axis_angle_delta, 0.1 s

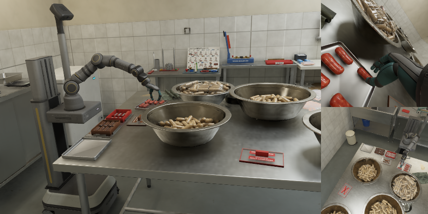R 654 22 926, 1 0 -100, 100 -7 1, 24, tips 12 21 105, 17 58 106, 4 58 105. Base. Camera 1143 -1673 1433, -25 92 -30, 97 24 -6

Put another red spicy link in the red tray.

position: 0.3 -0.3 -0.8; rotation: 0.20 0.67 0.72 0.7; gripper: 2.4; thumb: 0.0 -0.1 0.0; index: 0.0 0.0 0.0; middle: 0.0 -0.1 0.0
base: 0.0 0.0 0.0
